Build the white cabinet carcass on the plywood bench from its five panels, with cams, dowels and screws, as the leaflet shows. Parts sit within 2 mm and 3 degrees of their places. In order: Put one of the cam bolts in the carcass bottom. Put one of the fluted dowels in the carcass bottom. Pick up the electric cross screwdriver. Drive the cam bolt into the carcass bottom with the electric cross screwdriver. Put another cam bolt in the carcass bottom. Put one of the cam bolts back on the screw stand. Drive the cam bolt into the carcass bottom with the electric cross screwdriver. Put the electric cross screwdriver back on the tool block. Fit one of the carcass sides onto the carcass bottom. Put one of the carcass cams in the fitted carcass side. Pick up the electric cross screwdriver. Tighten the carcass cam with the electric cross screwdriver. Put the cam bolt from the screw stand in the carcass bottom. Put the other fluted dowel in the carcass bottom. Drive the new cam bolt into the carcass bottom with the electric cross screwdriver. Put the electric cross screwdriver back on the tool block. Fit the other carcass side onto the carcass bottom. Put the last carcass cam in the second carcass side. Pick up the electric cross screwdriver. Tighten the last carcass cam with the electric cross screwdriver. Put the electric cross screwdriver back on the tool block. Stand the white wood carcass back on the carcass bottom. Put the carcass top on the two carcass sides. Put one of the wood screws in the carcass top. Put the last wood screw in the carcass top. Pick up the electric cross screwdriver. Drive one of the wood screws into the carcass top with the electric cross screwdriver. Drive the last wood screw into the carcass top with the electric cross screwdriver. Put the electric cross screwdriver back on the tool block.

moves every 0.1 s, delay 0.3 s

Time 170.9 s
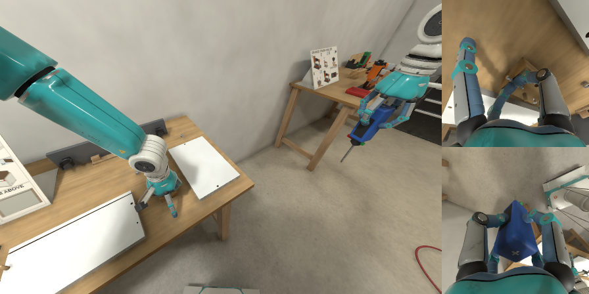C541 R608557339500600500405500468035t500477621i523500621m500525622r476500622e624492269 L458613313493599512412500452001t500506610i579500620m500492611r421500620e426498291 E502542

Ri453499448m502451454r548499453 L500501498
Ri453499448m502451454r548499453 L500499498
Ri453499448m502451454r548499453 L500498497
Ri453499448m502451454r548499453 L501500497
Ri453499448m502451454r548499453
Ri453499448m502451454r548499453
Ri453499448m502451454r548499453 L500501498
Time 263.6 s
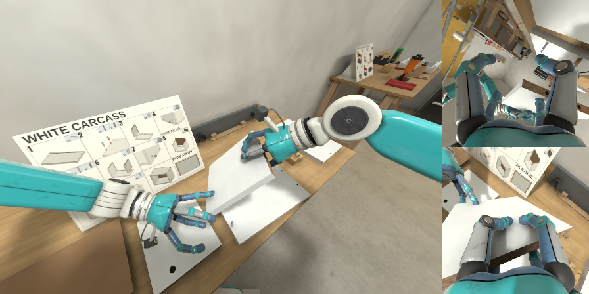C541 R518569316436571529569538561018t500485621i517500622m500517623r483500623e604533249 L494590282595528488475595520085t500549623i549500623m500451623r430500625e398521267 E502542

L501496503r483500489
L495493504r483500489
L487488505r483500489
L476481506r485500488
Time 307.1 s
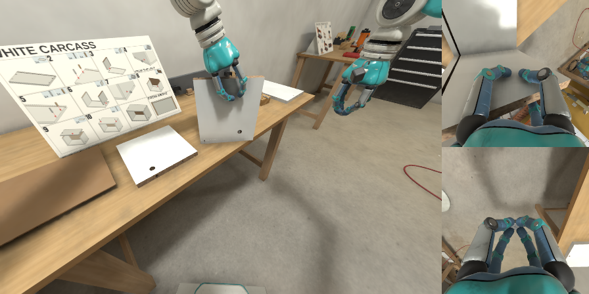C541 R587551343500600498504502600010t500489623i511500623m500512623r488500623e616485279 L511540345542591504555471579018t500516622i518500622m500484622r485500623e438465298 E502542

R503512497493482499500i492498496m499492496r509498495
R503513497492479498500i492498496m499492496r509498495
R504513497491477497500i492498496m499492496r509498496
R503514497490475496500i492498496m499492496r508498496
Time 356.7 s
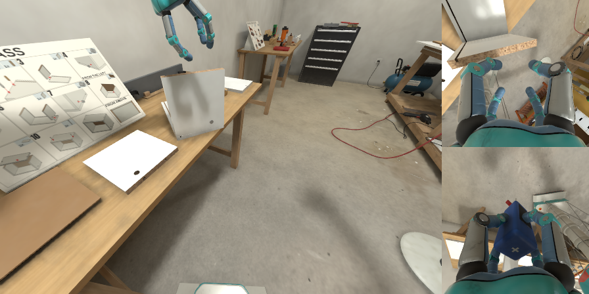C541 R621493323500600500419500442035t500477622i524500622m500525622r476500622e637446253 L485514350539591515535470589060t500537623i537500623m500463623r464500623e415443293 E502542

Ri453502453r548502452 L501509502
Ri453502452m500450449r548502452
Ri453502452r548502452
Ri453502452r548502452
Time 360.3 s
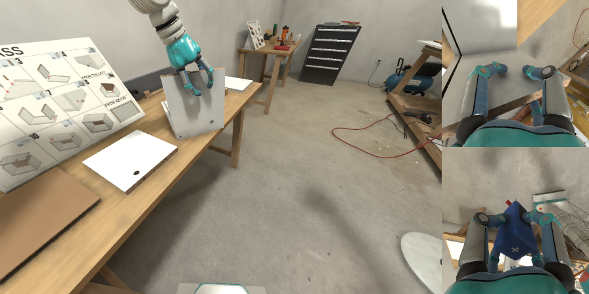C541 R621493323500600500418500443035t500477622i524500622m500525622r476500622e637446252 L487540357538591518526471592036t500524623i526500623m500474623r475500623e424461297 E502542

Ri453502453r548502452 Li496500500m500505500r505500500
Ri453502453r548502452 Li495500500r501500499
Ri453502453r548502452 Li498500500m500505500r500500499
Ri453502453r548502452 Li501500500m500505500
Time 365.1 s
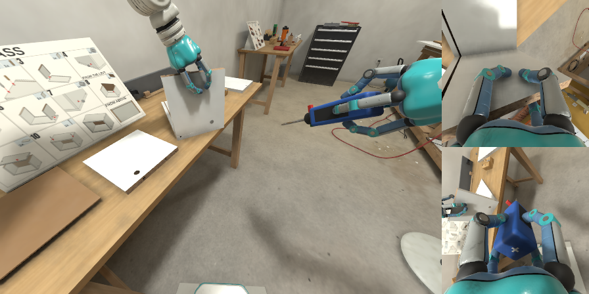C541 R559536311465560572517579441035t500477622i524500622m500525622r476500622e642483248 L487540357538591518526471592019t500516622i518500622m500484622r484500622e424462298 E502542

R456530492528491486500t500537472i453503453r548503452
R457530493527493485500i453503453r548503452
R456530492528494485500i453503453r548503452
R459530495525496486500i453503453r548503452
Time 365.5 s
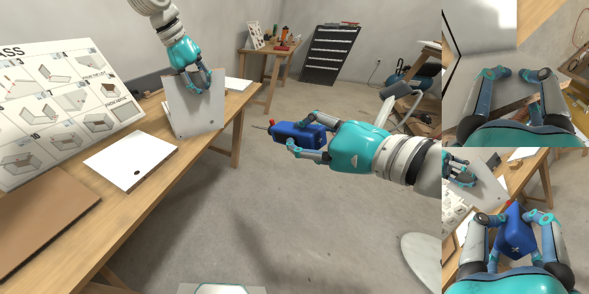C541 R540549308459535584541590483035t500477622i524500622m500525622r476500622e630512248 L487540357538590518526471592019t500516622i518500622m500484622r484500622e424461298 E502542

R465530501520497489500i453503453r548503452
R475525507513498493500i453503453r548503452e465516507
R486519509506499496500i453503453r548503452e477507508
R494510508i453503453r548503452
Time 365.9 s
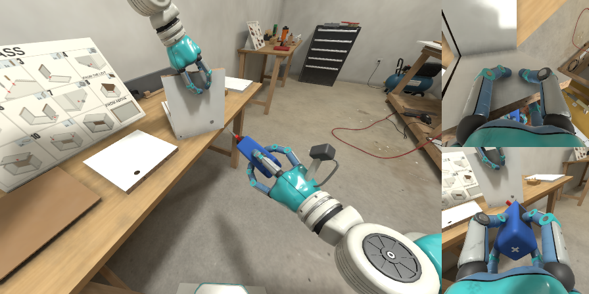C541 R521562305457509590559578521035t500477622i524500622m500525622r476500622e611532245 L487540357538590518526470592019t500516622i518500622m500484622r484500622e424462298 E502542

R499503503500500500500i453503453m500450447r548503452
Ri453503453r548503452
R500499501i453503453r548503452
Ri453503453r548503452
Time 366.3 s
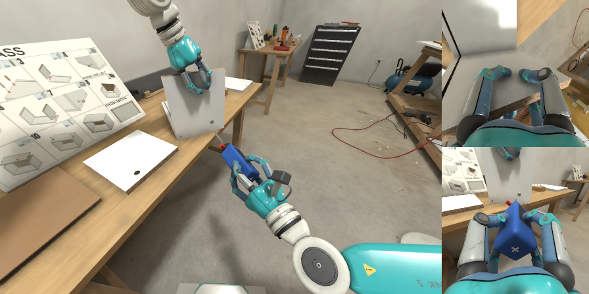C541 R513571308455500589564570532035t500477622i524500622m500525622r476500622e600536247 L487540357538590518526471592019t500516622i518500622m500484622r484500622e424462298 E502542

R498498503501500500500i453503453r548503452
R496498506i453503453r548503452
R494498510502500501500i453503453r548503452
R493498512i453503453r548503452
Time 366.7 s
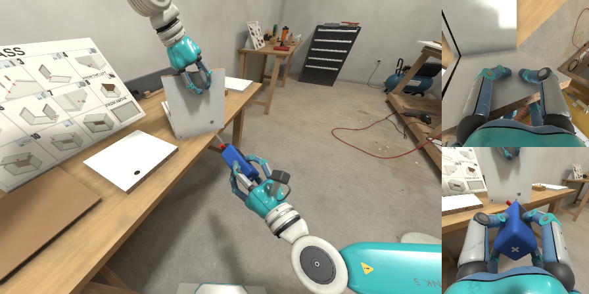C541 R513571308455500589563571531035t500477622i524500622m500525622r476500622e600536247 L487540357538590518526471592019t500516622i518500622m500484622r484500622e424462298 E502542

R494498512502501501500i453503453r548503452
R495498510i453503453r548503452
R497499506i453503453r548503452
Ri453503453r548503452
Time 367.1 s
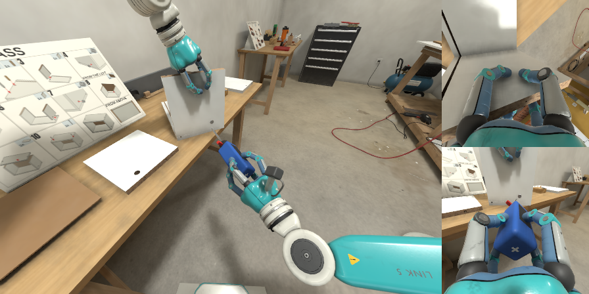C541 R511571311455498589563570533035t500477622i524500622m500525622r476500622e597537249 L487540357538590518526471592019t500516622i518500622m500484622r484500622e424462298 E502542

Ri453503453r548503452
Ri453503453r548503452
Ri453503453r548503452
Rt500536472i453503453r548503452
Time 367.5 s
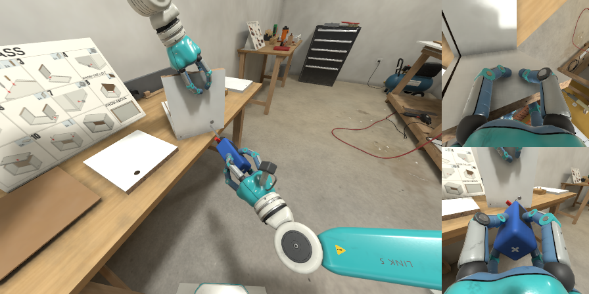C541 R510571314456497590563570533035t500477622i524500622m500525622r476500622e594537250 L487540357538590518526471592019t500516622i518500622m500484622r484500622e424462298 E502542

R500499501i453503453r548503452
R500500502i453503453r548503452
Ri453503453r548503452
Ri453503453r548503452
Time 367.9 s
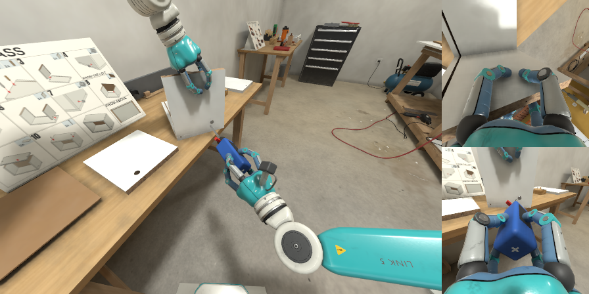C541 R510571314456497590563570533035t500477622i524500622m500525622r476500622e594537250 L487540357538590518526471592019t500516622i518500622m500484622r484500622e424462298 E502542

Ri453503453r548503452
Ri453503453r548503452
R501498501i453503453r548503452
R504498503501500501500i453503453r548503452
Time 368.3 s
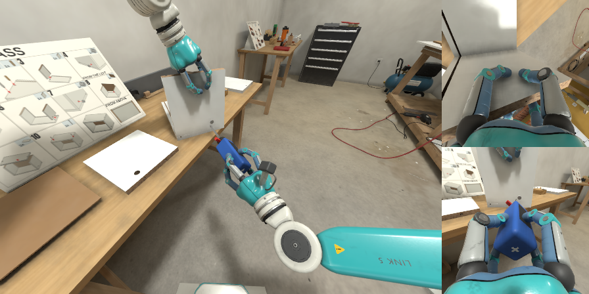C541 R510571314456497590563570533035t500477622i524500622m500525622r476500622e594537250 L487540357538590518526471592019t500516622i518500622m500484622r484500622e424462298 E502542

R506497506i453503453r548503452
R505498507i453503453r548503452
R502498506i453503453r548503452
R501499504i453503453r548503452
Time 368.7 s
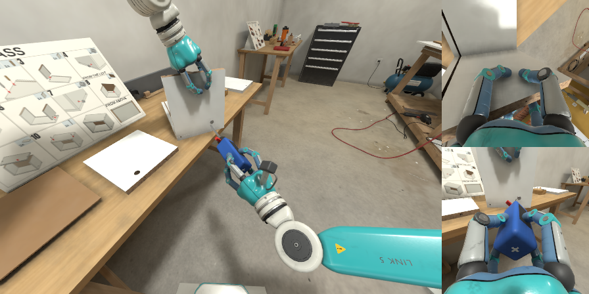C541 R510571315456496590562571534035t500477622i524500622m500525622r476500622e595537251 L487540357538590518526471592019t500516622i518500622m500484622r484500622e424462298 E502542

Ri453503453r548503452
Ri453503453r548503452
Ri453503453r548503452
Ri453503453r548503452
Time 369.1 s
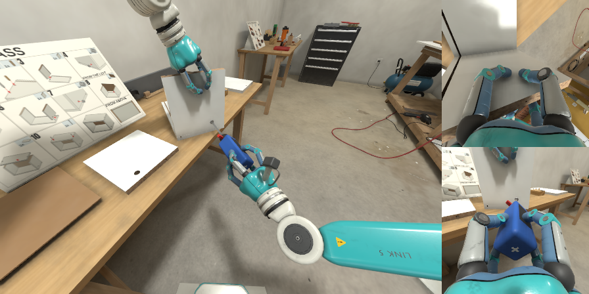C541 R512571317456496590562571534035t500477622i524500622m500525622r476500622e595536251 L487540357538590518526471592019t500516622i518500622m500484622r484500622e424462298 E502542

R499499502i453503453r548503452
R498499503i453503453r548503452
R498499504i453503453r548503452
R498499503i453503453r548503452
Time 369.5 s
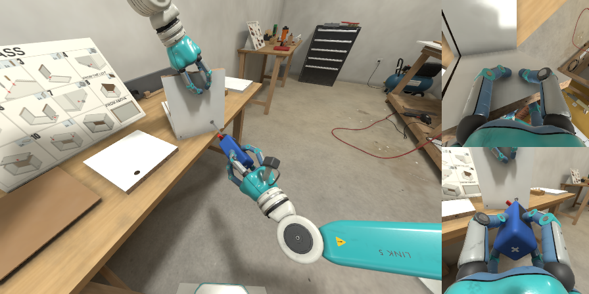C541 R512571317456496590562571534035t500477622i524500622m500525622r476500622e595536252 L487540357538590518526471592019t500516622i518500622m500484622r484500622e424462298 E502542

R499499502i453503453r548503452
Ri453503453r548503452
Ri453503453r548503452
Ri453503453r548503452
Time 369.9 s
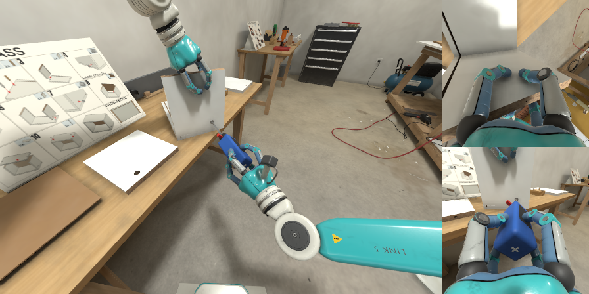C541 R511571318456496590562571534035t500477622i524500622m500525622r476500622e594536252 L487540357538590518526471592019t500516622i518500622m500484622r484500622e424462298 E502542

Ri453503452r548503451
R499498502i453503452r548503451
R498498504i453503452r548503451
R498499506i453503452r548503451
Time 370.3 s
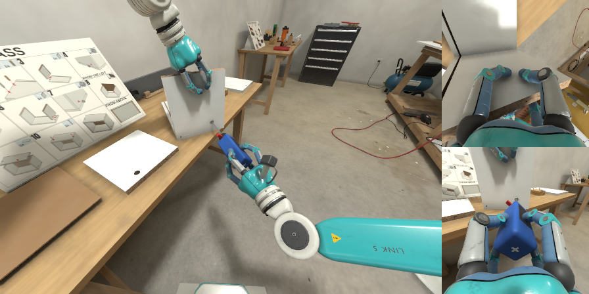C541 R511571318456496590562571534035t500477622i524500622m500525622r476500622e594536252 L487540357538590518526471592019t500516622i518500622m500484622r484500622e424462298 E502542

R498499507i453503453m500450449r548503452
Ri453503453r548503452 L500511498
R498497505i453503453r548503452 L500511497
Ri453503453r548503452
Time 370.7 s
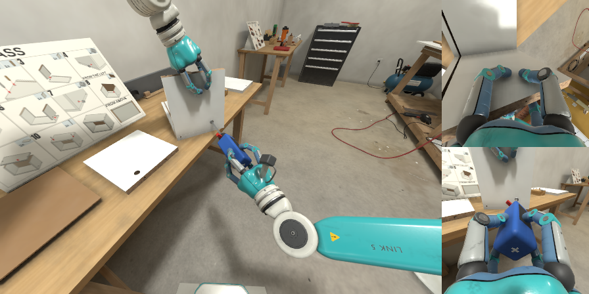C541 R510571319456496590562571534034t500477622i524500622m500525622r476500622e593536253 L487540358538590518526470592019t500517622i518500622m500484622r484500622e424462298 E502542

Ri453503453r548503452
Ri453503453r548503452
Ri453503453r548503452
Ri453503453r548503452
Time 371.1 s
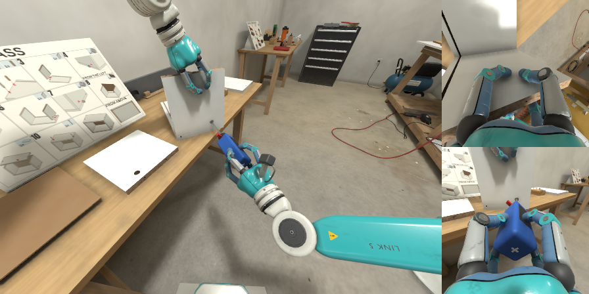C541 R510571319456496590562570534035t500477622i524500622m500525622r476500622e593536253 L487540358538590519525470592019t500517622i518500622m500484622r485500622e424462298 E502542

Ri453503453r548503451
Ri453503453r548503451
Ri453503453r548503451
Ri453503453r548503451
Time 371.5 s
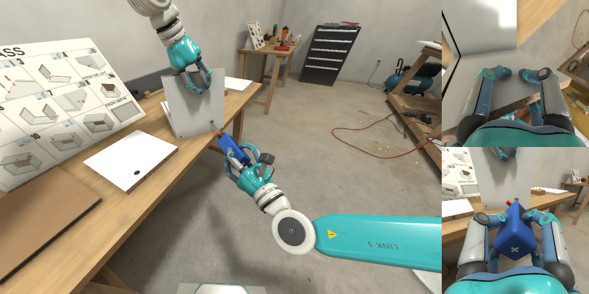C541 R510571320456496590563571533035t500477622i524500622m500525622r476500622e593536253 L487540358538591519525470592019t500517622i518500622m500484622r485500622e424462298 E502542

Ri453503453r548503451
Ri453503453r548503451
Ri453503453r548503451
Ri453503453r548503451
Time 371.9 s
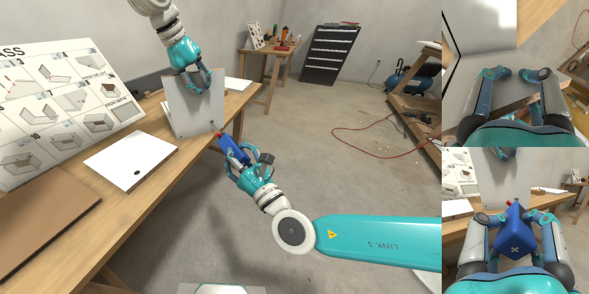C541 R510571320456496590563571533035t500477622i524500622m500525622r476500622e593536253 L487540358538590519525470592019t500517622i518500622m500484622r485500622e424462298 E502542

Ri453503453r548503451
Ri453503453r548503451
Ri453503453r548503451
Ri453503453r548503451
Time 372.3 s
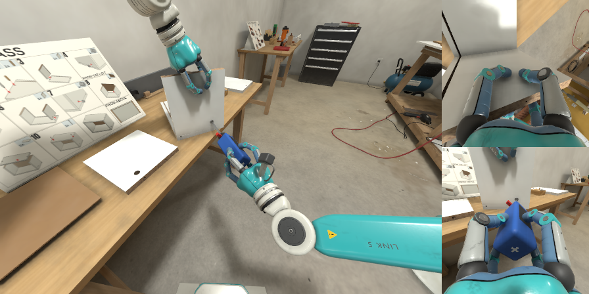C541 R510571320456496590562571533035t500477622i524500622m500525622r476500622e593536253 L487540358538590519525470592019t500517622i518500622m500484622r485500622e424462298 E502542

Ri453503453r548503451
Ri453503453r548503451
Ri453503453r548503451
Ri453503453r548503451
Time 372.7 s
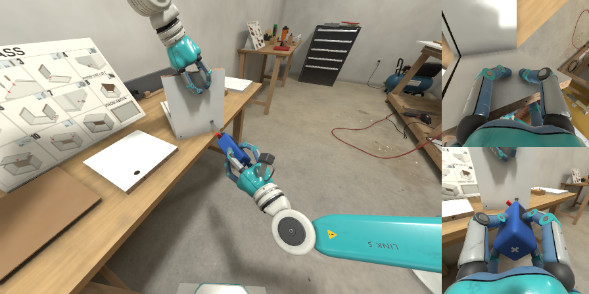C541 R510571320456496590562571533035t500477622i524500622m500525622r476500622e593536253 L487540358538590519525470592019t500517622i518500622m500484622r485500622e424462298 E502542

R498498505i453503453r548503451
R497498507i453503453r548503451
Ri453503453r548503451
Ri453503454m500450450r548503452
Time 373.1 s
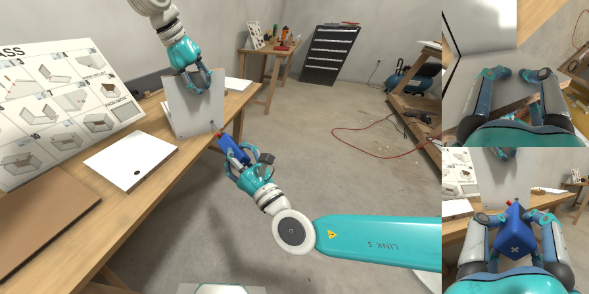C541 R510571320456496590562571533035t500477622i524500622m500525622r476500622e593536253 L487540358538590519525470592019t500517622i518500622m500484622r485500622e424462298 E502542

R498496506i453503454r548503452
Ri453503454r548503452
Ri453503454r548503452
Ri453503454r548503452
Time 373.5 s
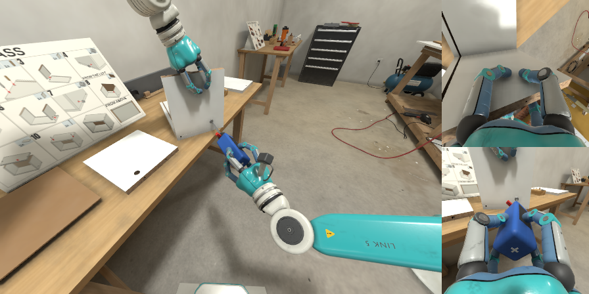C541 R510571320456496590563570533035t500477622i524500622m500525622r476500622e592536253 L487540358538590519524470592019t500517622i518500622m500484622r485500622e424462298 E502542

Ri453503454r548503452
Ri453503454r548503452
Ri453503454r548503452
Ri453503454r548503452
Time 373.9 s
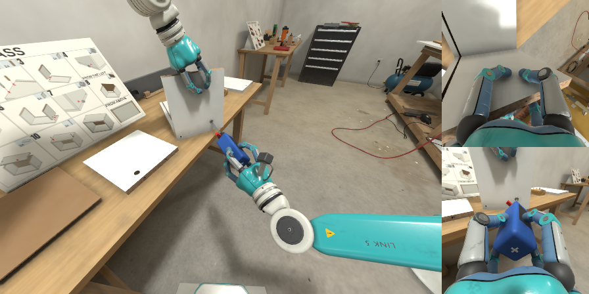C541 R510571320456496590563570533035t500477622i524500622m500525622r476500622e592536253 L487540358538590519524470592019t500517622i518500622m500484622r485500622e424462298 E502542

Ri453503454r548503452
Ri453503454r548503452
Ri453503454r548503452
Ri453503454r548503452
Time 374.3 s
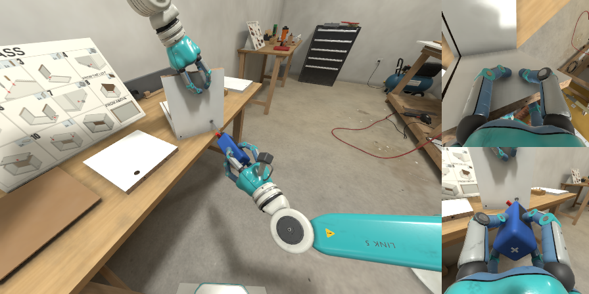C541 R510571320456496590563570534035t500477622i524500622m500525622r476500622e592536253 L487540358538590519524470592019t500517622i518500622m500484622r485500622e424462298 E502542

Ri453503454r548503452
Ri453503454r548503452
Ri453503454r548503452
R500497502i453503454r548503452
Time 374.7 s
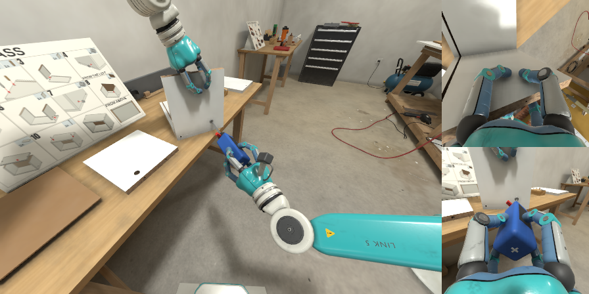C541 R510571320456496590563570534035t500477622i524500622m500525622r476500622e592536253 L487540358538590519524470592019t500517622i518500622m500484622r485500622e424462298 E502542

R502497497i453503454r548503452
R501497492i453503453r548503451
R499498488i453503453m500450449r548503451
R496499487i453503453r548503451
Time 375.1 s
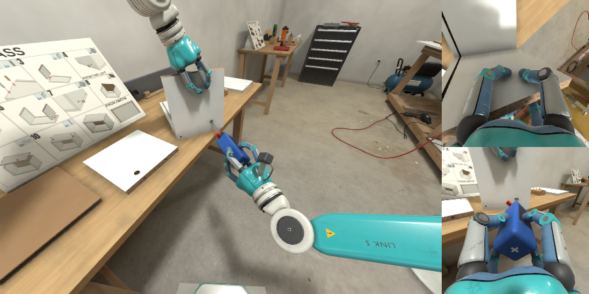C541 R510571320456496590563570534035t500477622i524500622m500525622r476500622e593536253 L487540358538590519524470592019t500517622i518500622m500484622r485500622e424462298 E502542

R493499490i453503453r548503451
R494498495i453503453r548503451
Ri453503454r548503452
Ri453503454r548503452
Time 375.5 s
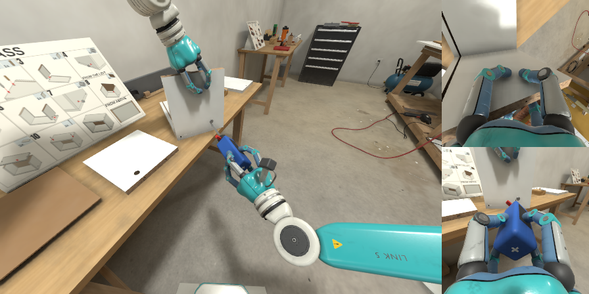C541 R510571316456496590562570534035t500477622i524500622m500525622r476500622e594537250 L487540358538591519524470592019t500517622i518500622m500484622r485500622e424461297 E502542

Ri453503453r548503451
Ri453503453r548503451
Ri453503453r548503451 L501506497500501500500
Ri453503453r548503451 L502500498500500500500
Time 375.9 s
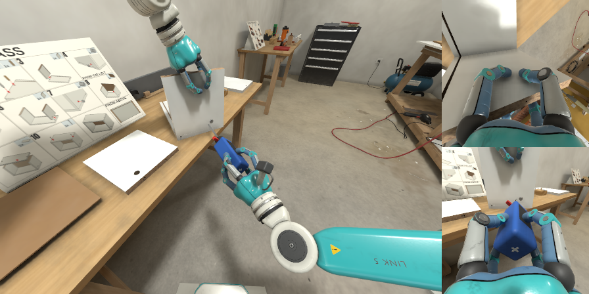C541 R508571314456496590562571534035t500477622i524500622m500525622r476500622e593537250 L487540358538591519524470592019t500517622i518500622m500484622r485500622e424461297 E502542

Ri453503453r548503451 L502498498
R500498499i453503453r548503451
R500498498i453503453r548503451
Ri453503453r548503451
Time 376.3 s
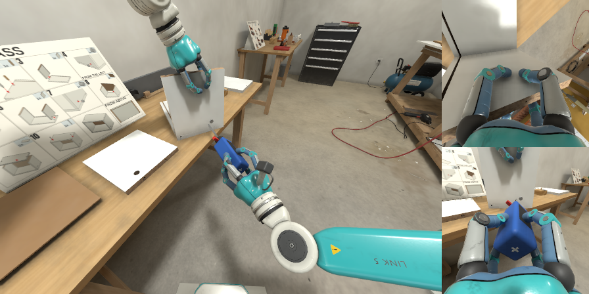C541 R508571314456496590562571534035t500477622i524500622m500525622r476500622e593537250 L487540358538591518524471593019t500517622i518500622m500484622r485500622e424461297 E502542

Ri453503453r548503451 L500498499t500468474i457500457m500541457r542500457
Ri453503453r548503451 Lt500484491i477500486m500522486r523500486
Ri453503453r548503451 Lt500501500i501500500m500499500r499500500
Ri453503453r548503451 Lt500502500i502500500m500498500r498500500
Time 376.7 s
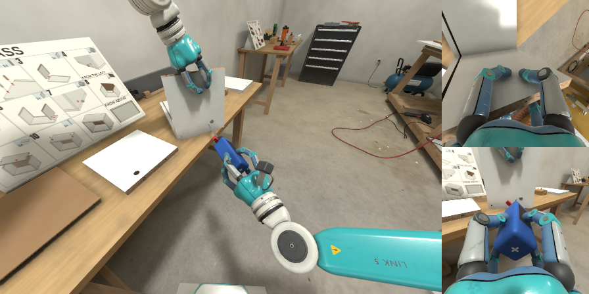C541 R508571314456496590562571534035t500477622i524500622m500525622r476500622e593537249 L488540357538591518524471593019t500517622i518500622m500484622r485500622e424461297 E502542

Ri453503453r548503451 Lt500503500i503500500m500497500r497500500
Ri453503453r548503451 Lt500503500i504500500m500497500r497500500
Ri453503453r548503451 Lt500511500i511500500m500487500r487500500
Ri453503453r548503451 Lt500514500i513500500m500484500r485500500
Ri453503453r548503451 Lt500510500i509500500m500489500r489500500
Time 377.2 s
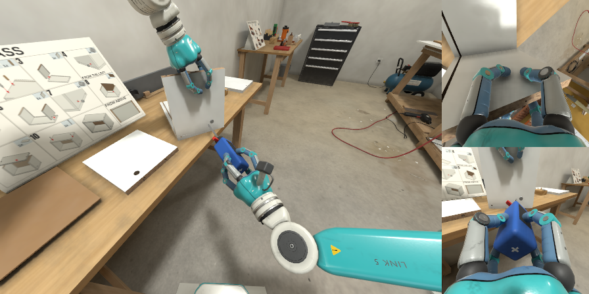C541 R508571314456496590562571534035t500477622i524500622m500525622r476500622e593537250 L488540357538591519524471592025t500520622i520500623m500482623r482500622e424461297 E502542

Ri453503453r548503451 Lt500503501r495500501
Ri453503453r548503451
Ri453503453r548503451
Ri453503453r548503451 Lt500499500
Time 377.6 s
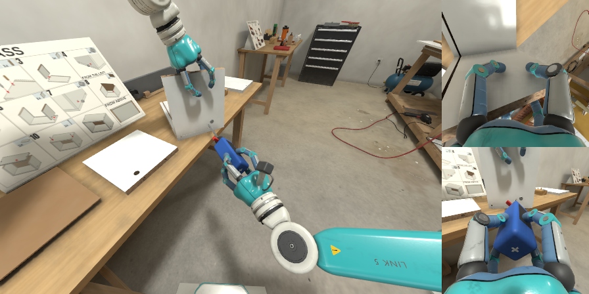C541 R508571314456496590562571534035t500477622i524500622m500525622r476500622e593537250 L488540357538591519524471592050t500533622i531500623m500469623r470500622e424461297 E502542

Ri453503453r548503451
Ri453503454r548503451
Ri453504454r548503451
Ri453504454r548503451
Ri453504453r548503451
Ri453504454r548503451 L500499499
Rt500536473i453504454r548503451
Ri453504454r548503451
Ri453504454r548503451
Ri453504454r548503451
Ri453504454r548503451 L500496499
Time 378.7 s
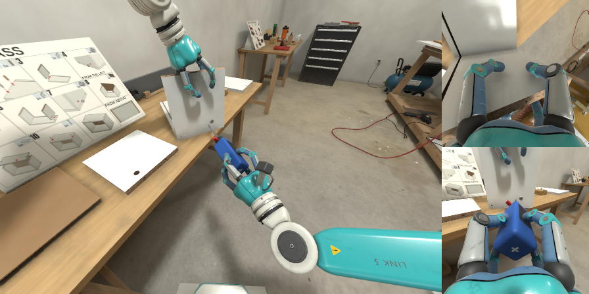C541 R508571314456496590562571534035t500477622i524500622m500525622r476500622e593537250 L487540357538591519524471592050t500532623i532500623m500468623r468500623e424461297 E502542

Ri453504454r548503451 L499491498
Ri453504454r548503451 L497483497
Ri453504454r548503451 L494473496
Ri453504454r548503451 L492465496
Ri453504454r548503451 L492464495
Ri453504454r548503451 L493467495
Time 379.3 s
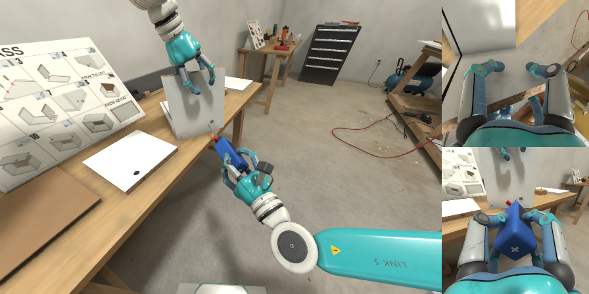C541 R508571314456496590562571534035t500477622i524500622m500525622r476500622e593537249 L487537357538591519524471592050t500532623i532500623m500468623r468500623e423458297 E502542

Ri453504454r548503451 L495475496
Ri453504454r548503451 L497484497
Ri453504454r548503451
Ri453504454r548503451
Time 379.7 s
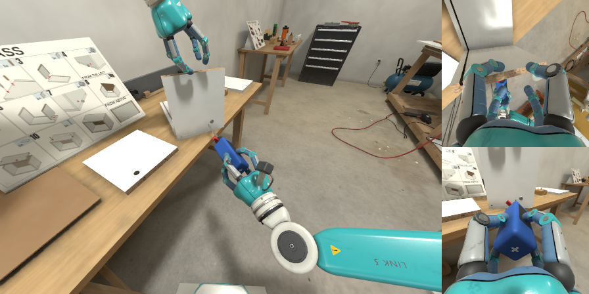C541 R508571314456496590562571534035t500477622i524500622m500525622r476500622e593537250 L484523355538591519525470592050t500532623i532500623m500468623r468500623e418449294 E502542

Ri453504454r548503451
Ri453504454r548503451
R500496498i453504454r548503451 L500498499
R501490496i453504454r548503451
R503483494i453504454r548503451
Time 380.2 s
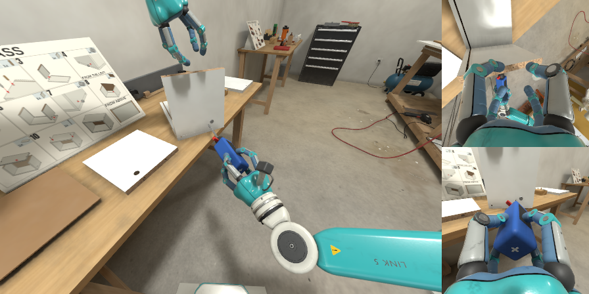C541 R508571314456496590562571534035t500477622i524500622m500525622r476500622e593537250 L483519355538591519525470592050t500532623i532500623m500468623r468500623e417446293 E502542

R504475491i453504454r548503451e514495501
R504473490i453504454r548503451
R503477492i453504454r548503451
R502484495i453504454r548503451
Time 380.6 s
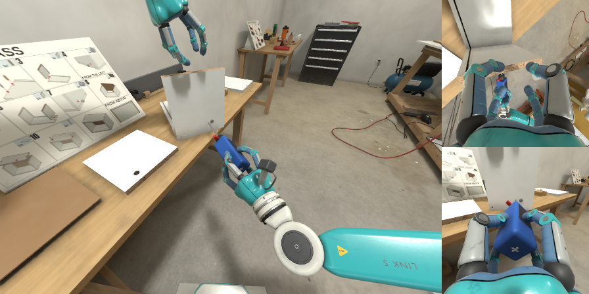C541 R509568313456496590562571533035t500477622i524500622m500525622r476500622e595537249 L483519355538591519525471592050t500532623i532500623m500468623r468500623e417446293 E502542

R501491497i453504454r548503451
Ri453504454r548503451
Ri453504454r548503451
Ri453504454r548503451
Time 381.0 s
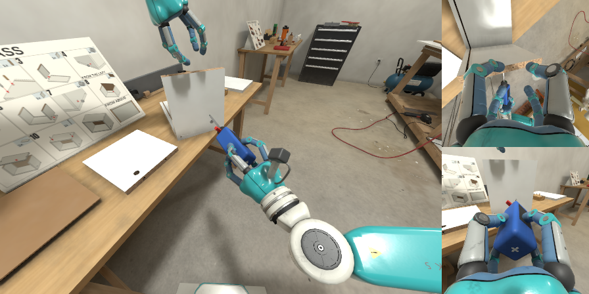C541 R510559310456497590562571533035t500477622i524500622m500525622r476500622e600535249 L483519355538591519525470592050t500532623i532500623m500468623r468500623e417446293 E502542

Ri453504454r548503451
Ri453504454r548503451
R499497498i453504454r548503451
Ri453504454r548503451
Ri453504454r548503451
Ri453504454r548503451
Ri453504454r548503451
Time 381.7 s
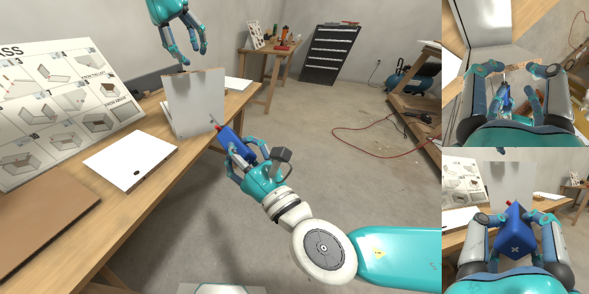C541 R510558309456496590562571533035t500477622i524500622m500525622r476500622e601535249 L483519355538591519525470592050t500532623i532500623m500468623r468500623e417446293 E502542

Ri453504454r548503451 L500498499
Ri453504454r548503451 L500494499
Ri453504454r548503451 L500487499
Ri453504454r548503451 L500479499
Ri453504454r548503451 L500474499
Ri453504454r548503451 L500475499e501486496
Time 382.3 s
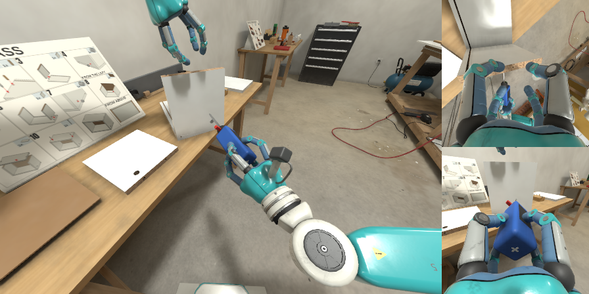C541 R510558309456496590562571533035t500477622i524500622m500525622r476500622e601535249 L483518355538591519525470592050t500532623i532500623m500468623r468500623e417446293 E502542

Ri453504454r548503451 L500481499
Ri453504454r548503451 L500489499
Ri453504454r548504451 L500495499
Ri453504454r548504451
